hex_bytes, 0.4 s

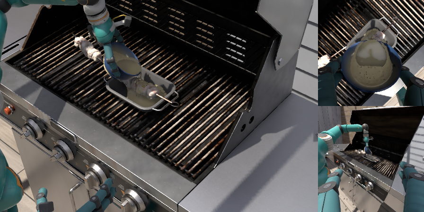R -198 837 658, 15 15 98, 97 -22 -11, 126, tips 0 -75 146, 12 74 147, -12 74 147. L -155 940 1221, 25 97 2, 1 1 -100, 104, tips 0 61 146, 12 -64 147, -12 -57 147. Camera 1078, -2 68 73, 100 4 0

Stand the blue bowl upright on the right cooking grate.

8008008008008008000008008008008008008008008008007CF7FB8338018E37FD4A7800800800800800800800800800
